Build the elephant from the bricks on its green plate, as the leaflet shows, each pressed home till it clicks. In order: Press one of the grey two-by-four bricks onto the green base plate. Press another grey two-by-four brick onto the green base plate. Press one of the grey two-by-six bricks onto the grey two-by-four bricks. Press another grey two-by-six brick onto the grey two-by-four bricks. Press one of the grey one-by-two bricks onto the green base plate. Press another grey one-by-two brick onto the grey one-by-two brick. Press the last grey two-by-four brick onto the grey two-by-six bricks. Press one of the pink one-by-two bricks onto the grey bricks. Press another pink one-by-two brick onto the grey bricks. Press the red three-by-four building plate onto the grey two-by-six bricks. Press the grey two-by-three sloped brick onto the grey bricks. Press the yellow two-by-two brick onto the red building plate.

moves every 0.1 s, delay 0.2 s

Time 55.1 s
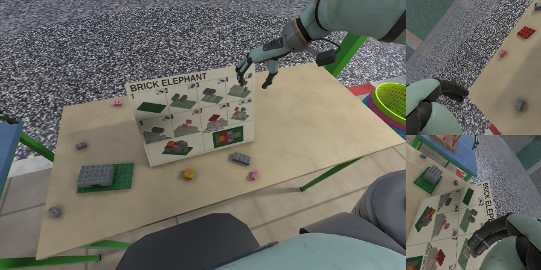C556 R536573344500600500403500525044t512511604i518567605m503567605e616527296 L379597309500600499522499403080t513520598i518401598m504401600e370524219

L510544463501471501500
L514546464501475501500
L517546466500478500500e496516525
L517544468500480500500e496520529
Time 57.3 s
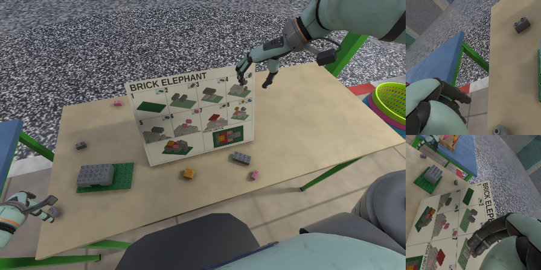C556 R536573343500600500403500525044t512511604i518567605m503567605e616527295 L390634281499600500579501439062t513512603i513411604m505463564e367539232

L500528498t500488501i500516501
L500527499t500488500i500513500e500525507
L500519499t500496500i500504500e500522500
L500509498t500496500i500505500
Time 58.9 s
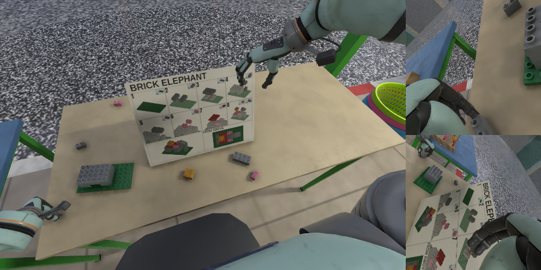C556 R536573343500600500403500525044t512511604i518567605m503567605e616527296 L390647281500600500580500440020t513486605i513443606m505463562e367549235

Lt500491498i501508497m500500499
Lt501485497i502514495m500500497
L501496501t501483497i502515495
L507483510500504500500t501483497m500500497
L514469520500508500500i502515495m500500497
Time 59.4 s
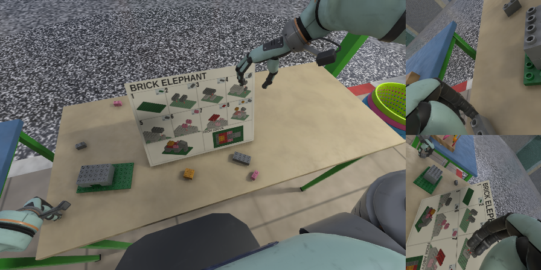C556 R536573343500600500403500525044t512511604i518567605m503567605e616527296 L390647281500600500580500440017t513484604i513445605m505463560e367549235

L520461529500511500500
L526461536500515500500m500500497
L534474542500521500500e507491528
L542489544500526500500e510499538
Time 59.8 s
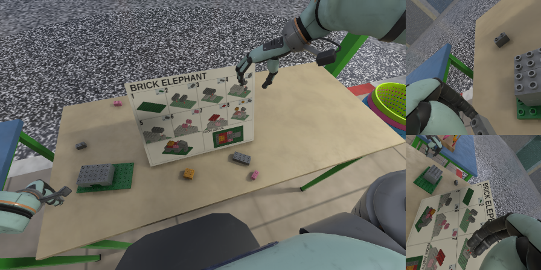C556 R536573344500600500403500525044t512511604i518567605m503567605e616527296 L396633291500600500571500429017t513484604i513445605m505463557e368544237

L550497536500530499500m500500498e513505538
L557501525501531499500e514508536
L560506514501529499500e517514536
L557512506500524499500m500499498e519520534
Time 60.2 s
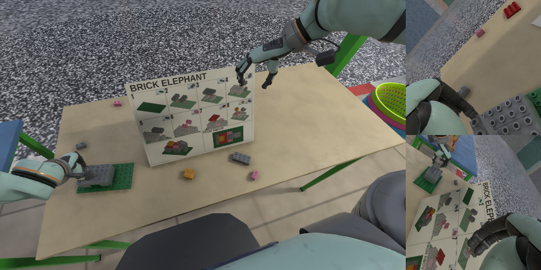C556 R536574344500600500403500525044t512511604i518567605m503567605e616528295 L416629308500600499537499407017t513484604i513445605m505463555e372543251

L536516502501514499500e514520522
L512519499e507517509
L501520497
L499519498500500500500
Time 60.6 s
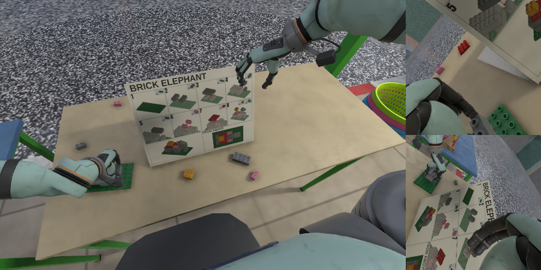C556 R535574343500600500403500525044t512511604i518567605m503567605e616527295 L435637311500600500509500400018t513484604i513445605m505462552e379551265

L500511499
hold
hold
L500502501499500500500
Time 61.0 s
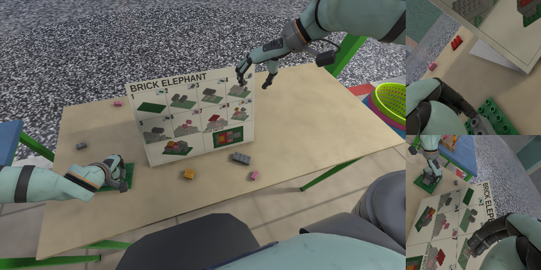C556 R536574343500600500403500525044t512511604i518567605m503567605e616527295 L436642311500600500509500400018t513484604i513445605m505462552e380555266

L500505502
L500505502
L500504500
L499502499
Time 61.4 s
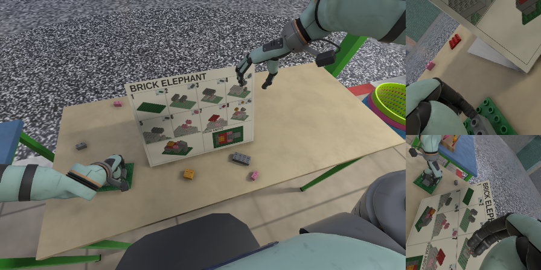C556 R536574344500600500403500525044t512511604i518567605m503567605e616527295 L436644312500600499509499400018t513484604i513445605m505462552e381557267

hold
hold
L500499498
L501499498
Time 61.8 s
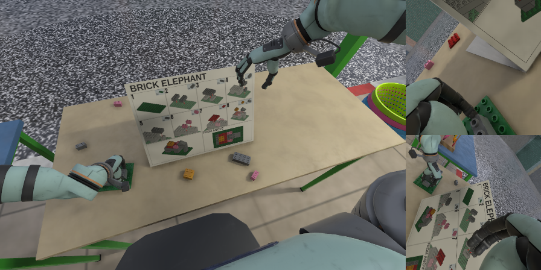C556 R536574344500600500403500525044t512511604i518567605m503567605e616527295 L436645312500600499509499400018t513484604i513445605m505462552e381557267

L501499499
hold
L499500499
L499503499
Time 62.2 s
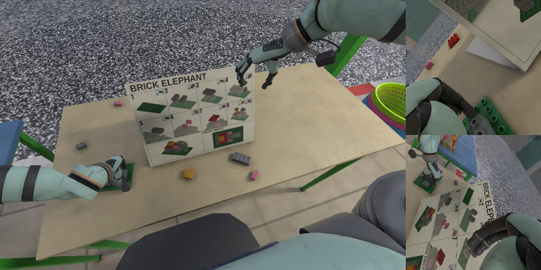C556 R536574344500600500403500525044t512511604i518567605m503567605e616527295 L436645312500600499509499400017t513484604i513445605m505462552e381558267

L500505499
L500505499
L500504499
hold
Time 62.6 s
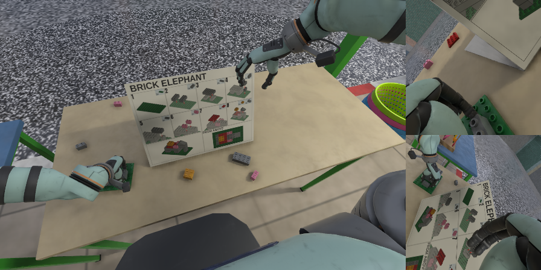C556 R535574344500600500403500525044t512511604i518567605m503567605e616528296 L436646312500600499509499400017t512484604i513445605m505462552e381559267

hold
L499502499
L499501499
L500501499500500500500
hold
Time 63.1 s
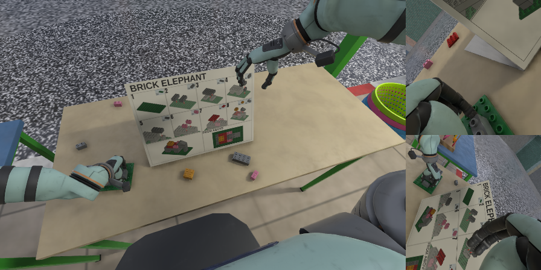C556 R535574344500600500403500525044t512511604i518567605m503567605e616528296 L436646312500600499509499400017t513484604i513446605m505462552e381558267

hold
L500500499t500492498i501508498
L500499499t500501500i500501500
Li500499500
Lt500501500i500498500
Lt500501500i500498500
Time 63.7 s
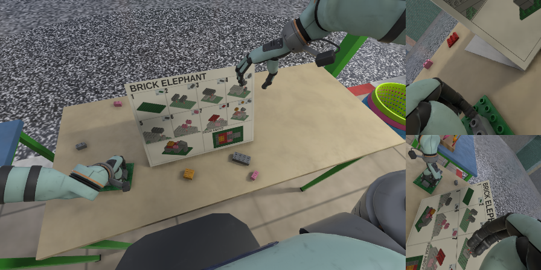C556 R536574344500600500403500525044t512511604i518567605m503567605e616528296 L436646312500600498509498400019t512486604i513445605m505462552e381558267

L500497499t500502500i500497500
L500488499t500506500i500489500m500501504
L500477499t500501500i500493500m500501505e498482501
L499473499t500505500i500490500
L498471502m500500505
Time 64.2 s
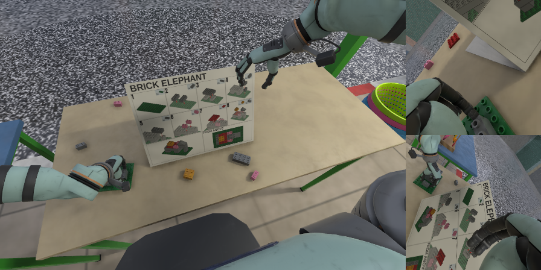C556 R536574343500600500403500525044t512511604i518567605m503567605e616528295 L436643312500600499509499400026t512489604i512438605m505463554e381554266

L490464514499503500500t500502500m500500505
L481457526499507500500
L476453532500509500500e498456489
L475451532501508499500i500499500m500500501e500457490
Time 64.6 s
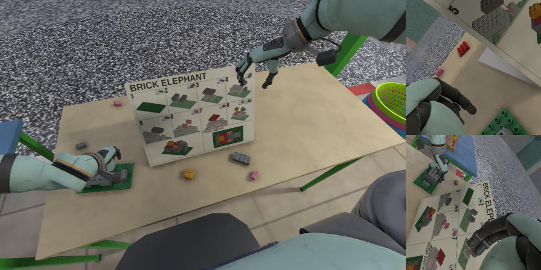C556 R536573343500600500403500525044t512511604i518567605m503567605e616527295 L434631314500600498507498400032t512492604i512431605m505463560e379545265

L475450530501507499500
L476450528500506500500
L476448527
L476448525
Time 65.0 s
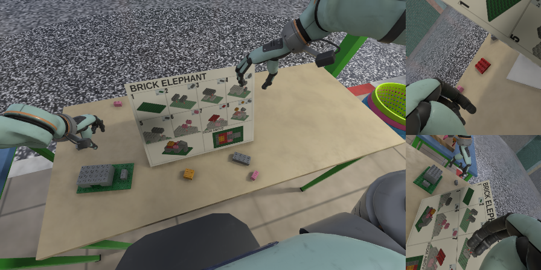C556 R536573343500600500403500525044t512511604i518567605m503567605e616527295 L422607330500600499494499400033t512492604i512430605m505463562e379523258

L475447521500498500500
L474447517500494500500
L474454512500484501500
L475464506500475501500
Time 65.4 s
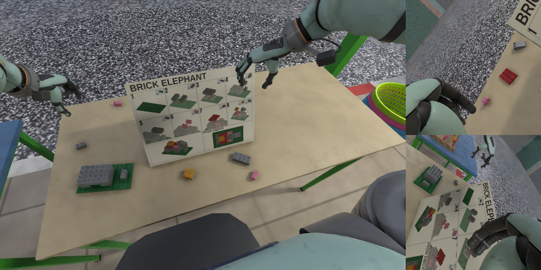C556 R536573343500600500403500525044t512511604i518567605m503567605e616527295 L411584341501600499494499400033t512492604i512430605m505463562e381514254

L480481500500470501500e511482502
L484498496500467501500e513485508
L487512495500467501500e514490514
L489521494500467502500e512499518
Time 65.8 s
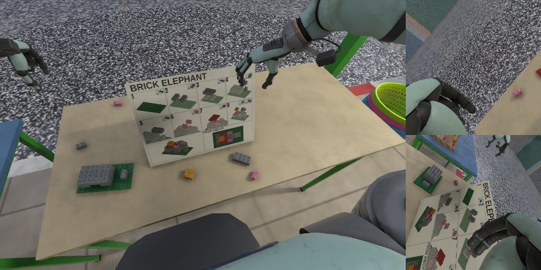C556 R536573343500600500403500525044t512511604i518567605m503567605e616527295 L402572344501600499526498403033t512492604i512430605m505463562e384508254

L490527494500467502500e510507522
L490532494500467501500e509513525
L490536494500467501500e510517528
L491540494500467501500
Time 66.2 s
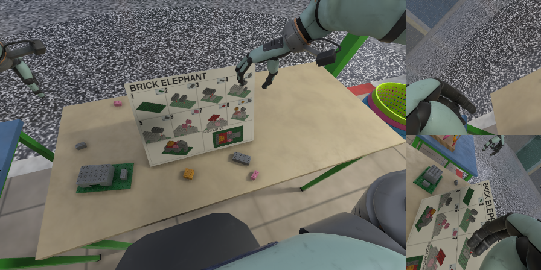C556 R536573343500600500403500525044t512511604i518567605m503567605e616527295 L396582342501600499574499432033t512492604i512430605m505463562e389508263

L492543495500467501500
L492545496500467501500
L492547497500468501500
L492549498500468501500
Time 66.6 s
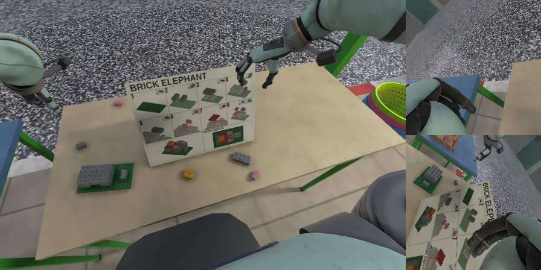C556 R536573343500600500403500525044t512511604i518567605m503567605e616527295 L392600340501600499597499477033t512492604i512430605m505463562e397517276

L492550498501469501500
L492549498501470501500
L494543499501475500500
L496533499501482500500
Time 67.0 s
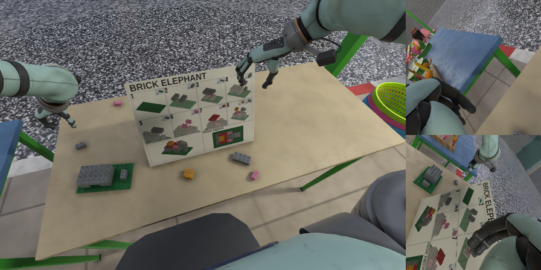C556 R536573343500600500403500525044t512511604i518567605m503567605e616527295 L389623340500600499597500526033t512492604i512430605m505463562e405536288

L497518498500491500500
hold
hold
hold
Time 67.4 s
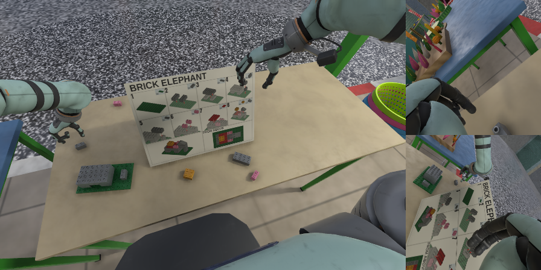C556 R536573343500600500403500525044t512511604i518567605m503567605e616527295 L387635340501600499588500547033t512492604i512430605m505463562e408547290

hold
hold
L499514499501499501500
L499528499t500497500i500504500
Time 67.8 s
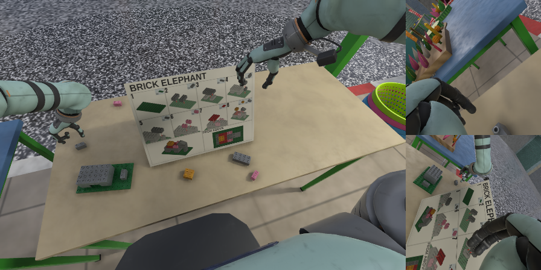C556 R536573343500600500403500525044t512511604i518567605m503567605e616527295 L387635340501600499588500547033t512492604i512430605m505463562e408547290

L499527499t500491500i500509500
L500519499t500495500i500505500
L501509499t500496500i500505500
L500501498t500496500i500504500
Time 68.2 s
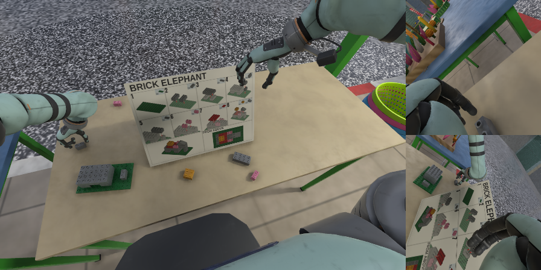C556 R536573343500600500403500525044t512511604i518567605m503567605e616527295 L387645340500600500588500548025t512487604i512435605m505463562e411556291

hold
Lt500496500i500504500
Lt500496500i500504500
Lt500496500
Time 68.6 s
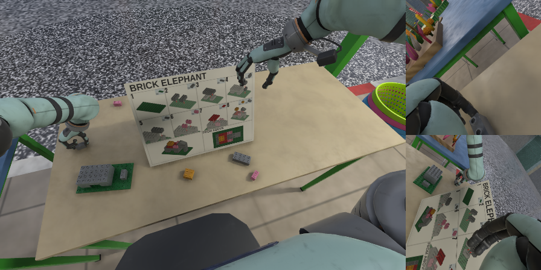C556 R536573343500600500403500525044t512511604i518567605m503567605e616527295 L387647340500600500588500548018t512482605i512440605m505463562e411559291

Lt501497500i501502500
Lt501491498i501508498m500500499
Lt501486496i502514496m500500497
L499496500t501485496i502515496
L499482507500504500500t501484496i502516496m500500497
L499466515500508500500m500500497
L500453520500513500500
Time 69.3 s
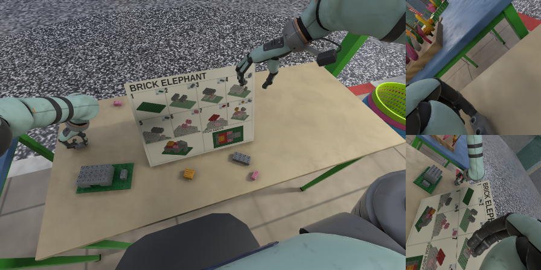C556 R536573343500600500403500525044t512511604i518567605m503567605e616527295 L387646340500600500588500548015t513480604i513441605m505463560e411559291

L503446522500518500500m500500497
L508444519500523500500
L514446513500527500500
L520453503500530500500m500500498
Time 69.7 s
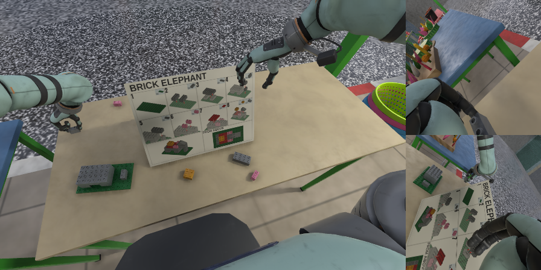C556 R536573343500600500403500525044t512511604i518567605m503567605e616527295 L388625350500600500597500525015t513481604i513442605m505463556e409541290

L524463494500532500500
L528474486500532499500e486465480
L531482480499532499500e486471479
L533491474499532500500e483480478
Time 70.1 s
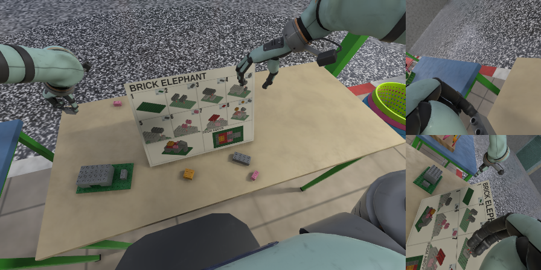C556 R536573343500600500403500524044t512511604i518567605m503567605e616527295 L396608351499600501599501484015t513481604i513442605m505463554e403526285

L534498470499532500500
L535506465499532499500
L536512462499532499500t502484496m500499499
L535521459499531499500
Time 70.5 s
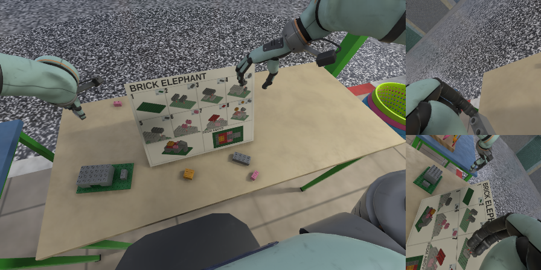C556 R536573343500600500403500524044t512511604i518567605m503567605e616527295 L411603341498600501579502439015t513481604i513442605m505463554e397516276

L534528459499530499500
L530536461499528499500
Re499502502 L525543463499525499500e491534504
L519546469499520499500e493539506
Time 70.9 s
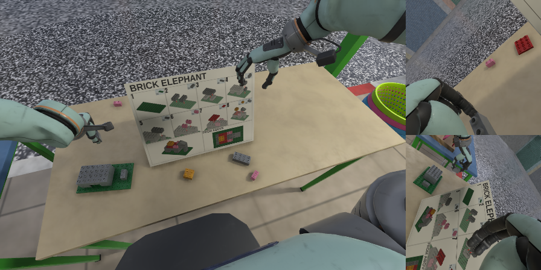C556 R536573343500600500403500524044t512511604i518567605m503567605e616527295 L426611325498600501542501409016t513481604i513442605m505462553e389520271

L514545476499515499500e496539507
L507537486500509499500e499532506
L501525494
L499512498
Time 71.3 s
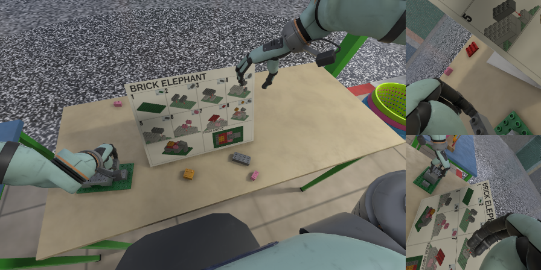C556 R536574343500600500403500525044t512511604i518567605m503567605e616528295 L436633311499600500509500400016t513481604i513442605m505462553e387538274

hold
hold
L500499498
hold
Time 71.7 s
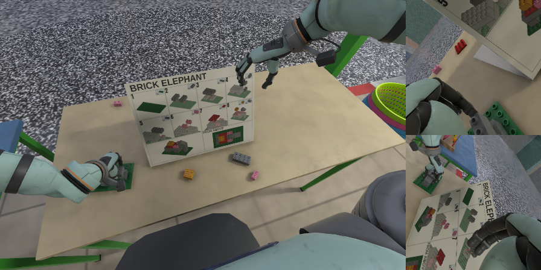C556 R536573343500600500403500525044t512511604i518567605m503567605e616528295 L436638311499600500508501400016t513481604i513442605m505462553e387541274

L501501499
L501503500
L501504499
L500504499
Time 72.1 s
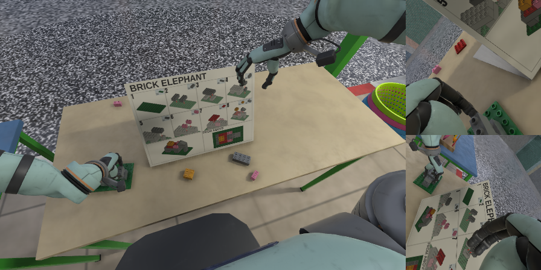C556 R536573343500600500403500525044t512511604i518567605m503567605e616528295 L436638310499600500508501400016t513481604i513442605m505462553e387542274

hold
L499499500
L499500499
L499500498
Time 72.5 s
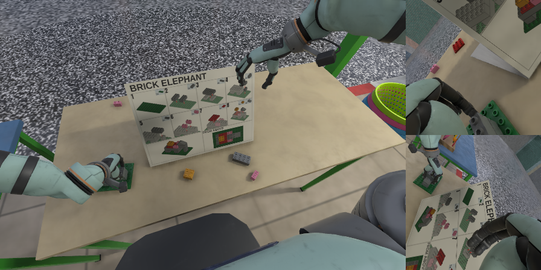C556 R536573343500600500403500525044t512511604i518567605m503567605e616528295 L436640311499600500508501400016t513481604i513442605m505462553e387543275

L500499498
L501500499
hold
L499500499
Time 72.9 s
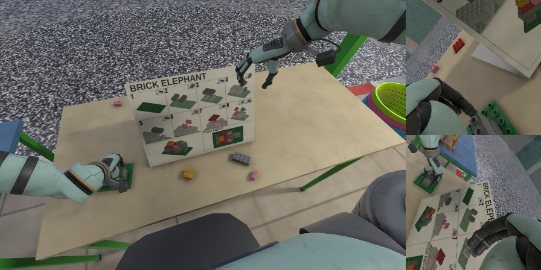C556 R536573343500600500403500525044t512511604i518567605m503567605e616528295 L436640310499600501508501400016t513481604i513442605m505462553e387544275

L499502499
L499504498
L499505499
L500504499
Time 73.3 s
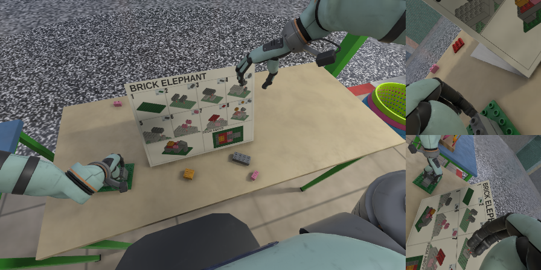C556 R536573343500600500403500525044t512511604i518567605m503567605e616528296 L436641311499600501508501400014t513480604i513443605m505462553e387545275

hold
L499503499
L499502499
L499500499
hold
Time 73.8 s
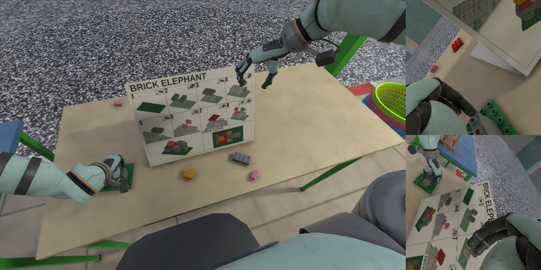C556 R535574344500600500403500525044t512511604i518567605m503567605e616528296 L436641311499600501508501400016t513481604i513443605m505462553e387545275

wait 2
L499500499t500492498i501507498
L499499499t500501500i500501500
Li500499500
Lt500501500i500499500
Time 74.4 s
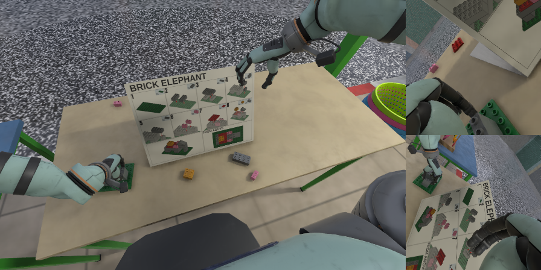C556 R535573344500600500403500525044t512511604i518567605m503567605e616528296 L436641311499600501508501400017t513482604i513442605m505462553e387545275

Lt500501500i500498500
R500501497t500498500i500503500m500503500 L500497498t500502500i500497500
R501513493500501500500t500492500i500508500m500509500 L500486499t500507500i500492500m500501503e501488500
R503528490t500487500i500513500m500514500 L498472500500499500500t500505500m500502506e500476497
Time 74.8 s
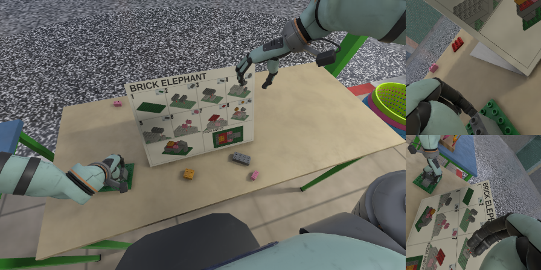C556 R536574343500600500403500524045t512511604i518568605m503567605e616528295 L436641310499600500508500400020t513484604i513440605m505462553e387545275

R505541486500502500500t500484499i500515500m500517500 L490458505500495500500i500495500m500502506e497463490
R506549484500502500500 L481447511500490500500m500500506e494454482
R506551484500502500500t501493500i500506500 L476442514500488500500e495451476
R505552484500502500500m500502500 L474442514500489500500m500499503
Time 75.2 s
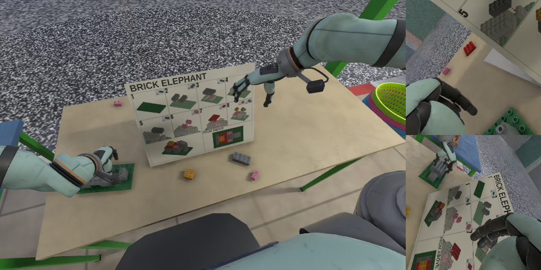C556 R537588339500600500404500527073t512497604i518583605m503583605e618530293 L433627312499600501514501401027t513489604i513433605m505464558e386535272

R505552484501502500500t500499500 L473442512500489500500e492466466
R505552484501502500500 L472442510500490500500m500500501
R505550485500502500500 L472441506500492501500
R505547486500502500500 L472440502500494501500
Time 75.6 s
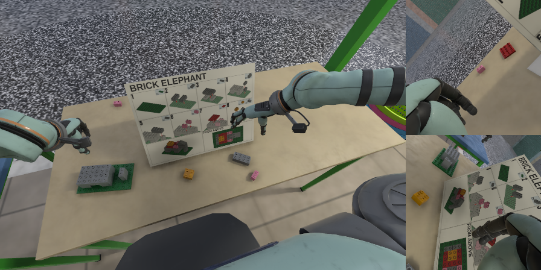C556 R540612333500600500405500530081t513492604i518586605m503587605e619536294 L422602318500600501530501405028t513489604i513433605m505463562e382516259

R504539489 L473441494500499500500e489491453
R502528492501501500500 L473443484499504500500e486503448
R501514495 L473448472499509500500
R500503497 L475453463499514500500
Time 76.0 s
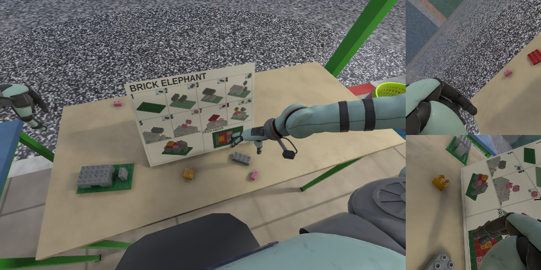C556 R541633327499600500405500532081t513492604i518586605m503587605e619548296 L408574317500600501534501406028t513489604i513433605m505463562e377508234

L477457458499518500500
L479460457499519500500
L482468463500515500500
L486478473499511500500
